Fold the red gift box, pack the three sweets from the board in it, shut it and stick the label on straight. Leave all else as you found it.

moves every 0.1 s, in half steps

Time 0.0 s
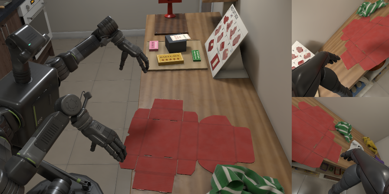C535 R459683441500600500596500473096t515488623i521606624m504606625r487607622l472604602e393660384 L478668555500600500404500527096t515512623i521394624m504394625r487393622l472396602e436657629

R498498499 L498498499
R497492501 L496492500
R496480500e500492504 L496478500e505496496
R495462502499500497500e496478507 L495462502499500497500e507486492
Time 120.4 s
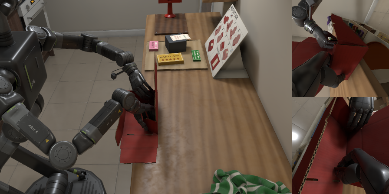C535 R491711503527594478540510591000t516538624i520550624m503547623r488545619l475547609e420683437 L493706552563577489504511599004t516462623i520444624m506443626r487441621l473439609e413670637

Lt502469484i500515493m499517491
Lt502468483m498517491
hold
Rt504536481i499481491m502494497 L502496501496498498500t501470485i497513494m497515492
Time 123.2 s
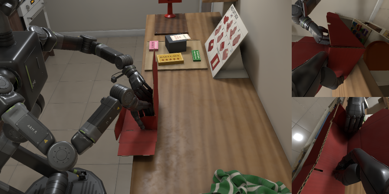C535 R488702499524595479534512593005t514530625i521550624m504550624r488551621l474551609e421679433 L494707552567572485503517598011t509467623i521442624m503441626r488437622l472435609e410672638

R467406485508516511500t501488499i500517501m500513500r500518500l498522500 L502464501538500493500t504514501i500481501m500486500r500489500l500489500
R463432480512534520500t501482498i500518500m500516500r500520500l498527499 L504456502548500496500t504511501i500480500r500490500
R461458476516548525500t500483500i501521501m500516501r500518500l501524498 L504448500547498501500t503506500i500490500
R459476475517556527500t500484500i500520500m500518501r500518500l500519499 L500434496533494515500t502502500i500500501e555446471
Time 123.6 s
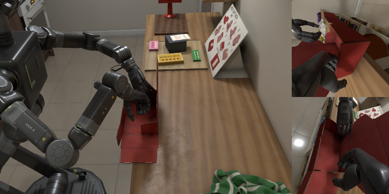C535 R481688496509598483550510586040t515514624i521571625m504568624r488572621l472579609e422674431 L495699554569572506503488599040t513479624i521422625m503427626r488426622l472424609e418666635

R457480474517560527500t500485500i500520500m500522501r500519500l500514499 L494424485513488530500e555444466
R458482477515558526500t500484500i500519499m500523500r500518500l499512498 L488440475499484540500i500504500
R458482477515558526500t500483499i500518500m500522500r499519500l500511496 L486464463490482544500
R459480475517558527500t500488499i500513500m500518500r500516500l500511495 L489488458487482545500
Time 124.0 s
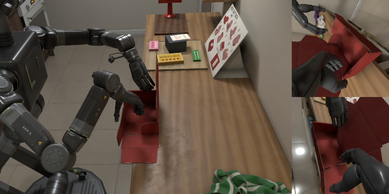C535 R471684491487599495579513560087t515494624i521597625m504595625r488596622l472596606e419676427 L493688549548586514497485599039t515480624i521427625m503427626r488426622l472424609e428657627

R457482474517558527500r500511500e481484464 L492504457487482545500
R456482476517558527500i500504499e479464447 L493534462491486538500
R456482476518558526500e472458439 L493562471492490527500
R457494479525554525500e457480445 L494588485495494513500
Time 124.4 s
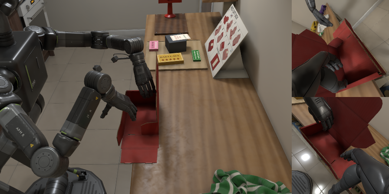C535 R462680487471594517593524527096t515488623i521605625m504606625r488607622l472604602e415671418 L491695541522597511490491599038t515480624i521427625m503427626r488426622l472424609e432660618

R458506484532552524500e441502450 L497594496
R459516487537552525500 L497572501500500500500
R459516487538550523500 L497542501
R458516486539550521500 L500524500
